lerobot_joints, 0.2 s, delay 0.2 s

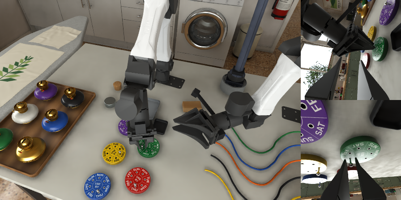R joints 8 11 117 25 78 -19, 429 -227 26, 42 27 -87, -50 86 3, 18. L joints 55 35 133 -77 100 90, 353 -142 94, 71 -71 -1, -1 0 -100, 36. Camera 743 -61 604, -64 -28 -72, -40 92 0
{"right_j1.pos": 7.8, "right_j2.pos": 10.9, "right_j3.pos": 117.0, "right_j4.pos": 24.7, "right_j5.pos": 77.8, "right_j6.pos": -19.2, "right_grip.pos": 24, "left_j1.pos": 54.9, "left_j2.pos": 34.6, "left_j3.pos": 133.1, "left_j4.pos": -77.3, "left_j5.pos": 99.9, "left_j6.pos": 90.2, "left_grip.pos": 49}

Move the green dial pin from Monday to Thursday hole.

{"right_j1.pos": 7.7, "right_j2.pos": 9.5, "right_j3.pos": 113.1, "right_j4.pos": 30.0, "right_j5.pos": 77.4, "right_j6.pos": -19.6, "right_grip.pos": 24, "left_j1.pos": 54.9, "left_j2.pos": 34.0, "left_j3.pos": 133.6, "left_j4.pos": -77.2, "left_j5.pos": 99.9, "left_j6.pos": 90.2, "left_grip.pos": 49}
